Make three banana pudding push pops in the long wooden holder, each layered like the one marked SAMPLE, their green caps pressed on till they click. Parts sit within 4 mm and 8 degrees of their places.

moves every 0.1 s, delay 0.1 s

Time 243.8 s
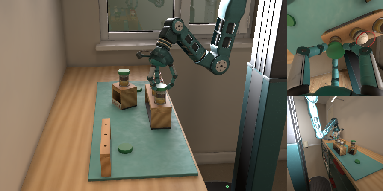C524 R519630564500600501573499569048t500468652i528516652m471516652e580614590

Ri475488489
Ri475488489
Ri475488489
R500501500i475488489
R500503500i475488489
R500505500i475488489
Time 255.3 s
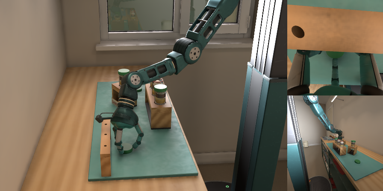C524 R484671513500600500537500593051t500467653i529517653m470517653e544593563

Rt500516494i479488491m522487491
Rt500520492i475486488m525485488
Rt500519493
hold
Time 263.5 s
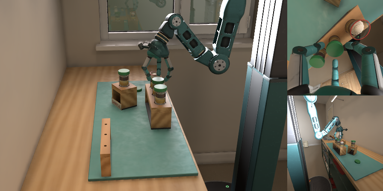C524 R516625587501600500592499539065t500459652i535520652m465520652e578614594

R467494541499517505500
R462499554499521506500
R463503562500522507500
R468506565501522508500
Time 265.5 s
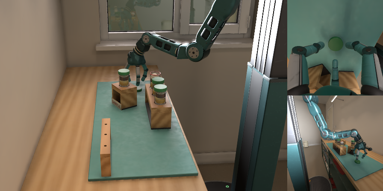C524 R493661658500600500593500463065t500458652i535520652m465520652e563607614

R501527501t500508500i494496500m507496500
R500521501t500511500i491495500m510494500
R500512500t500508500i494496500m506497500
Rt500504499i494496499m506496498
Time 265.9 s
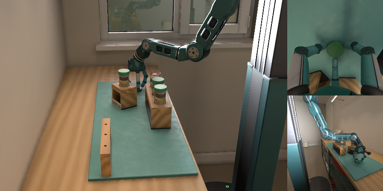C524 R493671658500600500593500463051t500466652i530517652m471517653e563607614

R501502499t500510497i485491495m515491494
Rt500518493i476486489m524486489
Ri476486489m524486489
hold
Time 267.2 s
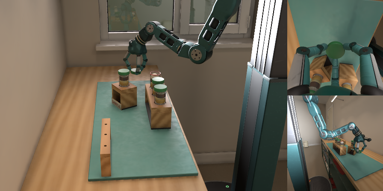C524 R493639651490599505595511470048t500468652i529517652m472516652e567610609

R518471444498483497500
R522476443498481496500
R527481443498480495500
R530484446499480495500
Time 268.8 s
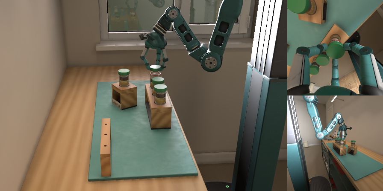C524 R515624607500600500597500523048t500468652i529517652m472516652e577613598

R501506500
R500506500
R500506500
R500506500m523488490
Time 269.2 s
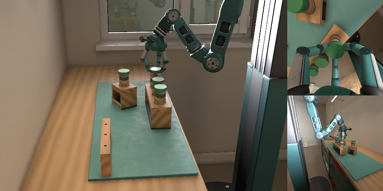C524 R515627607500600500597500523048t500468652i529517652m472516652e579614597

R500506500
R500506500
R500506500
R500505500
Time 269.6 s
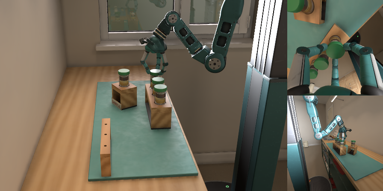C524 R515629607500600500597500523048t500468652i529517652m472516652e581614597

R500502500
hold
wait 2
R500501500
R500503500
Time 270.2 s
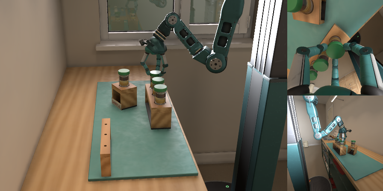C524 R515630607500600500597500523048t500468652i529517652m472516652e582614597

R500505500
R500507500
R500508500
R500510500
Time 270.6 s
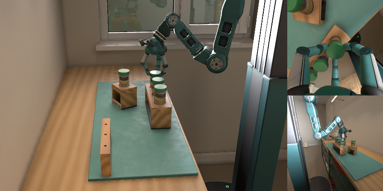C524 R515631607499600500597501523048t500468651i529517651m472516652e582614596

R500512500
R500514500
R498501500500500500500
R499500500500500499500
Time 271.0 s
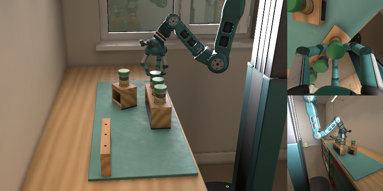C524 R515631607499600500597501523048t500468651i529517651m473516651e583614596

hold
hold
hold
R501502500
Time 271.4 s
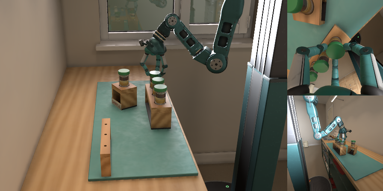C524 R515631607499600500597501523048t500468651i529517651m472516651e582614596

hold
hold
R502501500499501498500
R503499500
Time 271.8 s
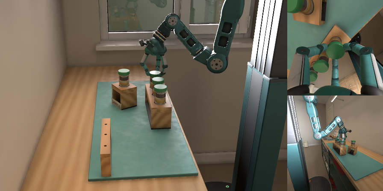C524 R515631607499600500597501523048t500468651i529517651m472516651e582614596

R503498500
R503498500
R502500500
R502502500t500515495i480488492m520489491
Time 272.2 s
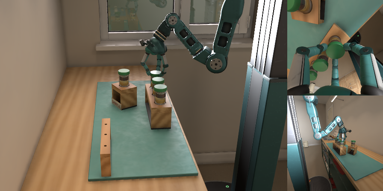C524 R516631607500600500597500522048t500468651i529517651m472516652e582614596

Rt500506498i491495497m509495497
Rt500499500i500500501m499500500
Rt500499500i501500500
Rt500499500i501501500m499501500
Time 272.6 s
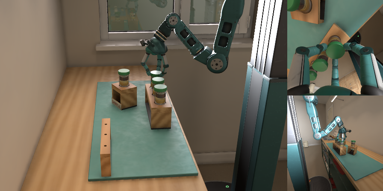C524 R516631607500600500597500522051t500466651i530517652m471517652e583614596

R500501500t500498500i502501500m498501500
Rt500497500i503502500m497502500
Rt500497500
Ri501500500
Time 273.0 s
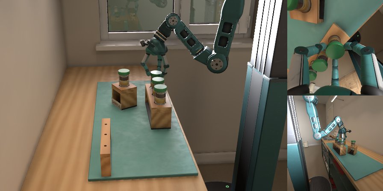C524 R516631607501600500597499522057t500463652i533519652m469518652e583614596

Rt500500499
Rt500501500
hold
hold
R499494501t500495500i504502500m495503500
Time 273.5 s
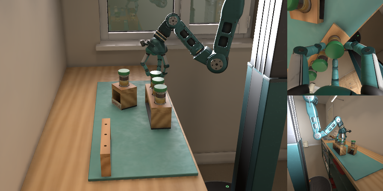C524 R516631607501600500597499522059t500462652i533519652m468519652e583614596

R497487505t500489500i509505500m490506500
R492481515500500502500t500486500i512507500m487507500
R487478527501500504500t500490501
R484475540502500505500t500494501
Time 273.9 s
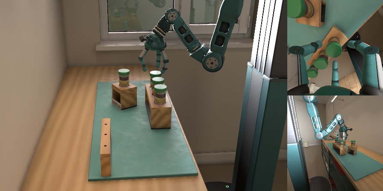C524 R513624613498600500597502522084t500449652i543525652m456525652e576613600

R483473550503500506500
R487473555504500506500
R491476555504500505500
R496480550503500503500
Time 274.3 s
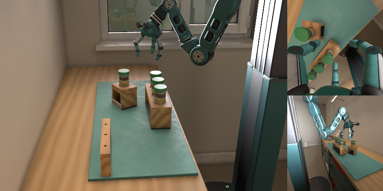C524 R508613635490599505597509523089t500447653i545526652m454526652e566608612

R499487542502500501500
R500496529501500498500
R500503518499500496500
R500504508
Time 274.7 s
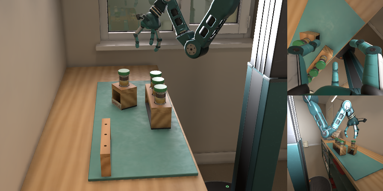C524 R508611648492600505597507523089t500447653i545526652m454526652e562605620

hold
hold
hold
hold
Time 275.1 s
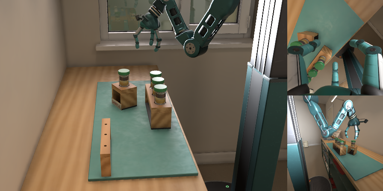C524 R508611649492600505597506523089t500447653i545526652m454526652e562604621

hold
hold
hold
hold
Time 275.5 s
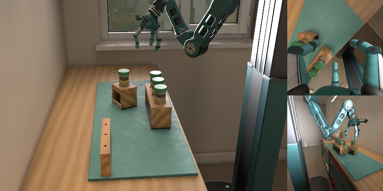C524 R508611649492600505597506523089t500447653i545526652m454526652e562604621

hold
hold
hold
hold
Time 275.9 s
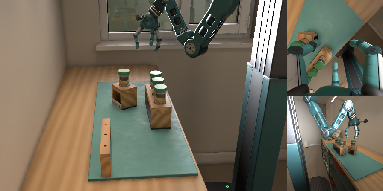C524 R508611649492600505597506523089t500447653i545526652m454526652e562604621

done
